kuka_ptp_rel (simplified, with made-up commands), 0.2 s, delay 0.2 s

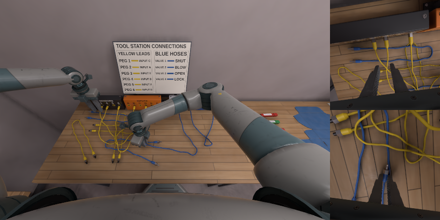R joints 71 -2 -107 102 68 -79 37, 400 126 18, 0 0 -100, 95 -31 0, 13. L joints 100 58 -124 97 92 -64 36, 585 437 117, 0 0 -100, 0 -100 0, 30. Torso joints 835. Base. Head 0 52. Camera 131 3 702, 61 0 -79, 0 -100 0

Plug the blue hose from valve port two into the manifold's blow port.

R: PTP_REL {A1 2.48, A2 0.54, A3 2.23, A4 2.93, A5 2.49, A6 -2.10, A7 1.07}
R: GRIP(0.4)
L: PTP_REL {A1 0.02, A2 0.03, A3 -0.01, A4 0.07, A5 -0.04, A6 0.00, A7 0.05}
